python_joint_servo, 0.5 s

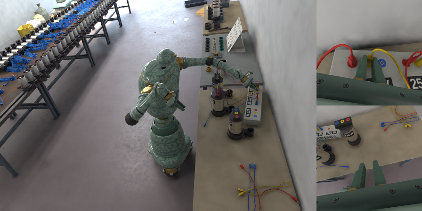R joints 106 83 -50 123 134 -109 59, 448 -349 386, 61 21 -76, 33 -94 0, 19. L joints 84 51 -87 64 64 -27 40, 751 423 84, 82 -2 -57, -2 -100 0, 12. Torso joints 245. Base. Camera 1117 -1447 1428, -49 62 -61, 85 51 -17
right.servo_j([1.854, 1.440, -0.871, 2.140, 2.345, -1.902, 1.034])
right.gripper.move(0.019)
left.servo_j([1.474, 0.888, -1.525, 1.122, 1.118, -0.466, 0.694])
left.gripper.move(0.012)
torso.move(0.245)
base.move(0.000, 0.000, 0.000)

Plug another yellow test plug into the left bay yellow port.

right.servo_j([1.853, 1.431, -0.874, 2.136, 2.341, -1.905, 1.037])
left.servo_j([1.502, 0.836, -1.562, 1.027, 1.318, -0.511, 0.541])
left.gripper.move(0.000)
base.move(0.000, 0.000, 0.001)
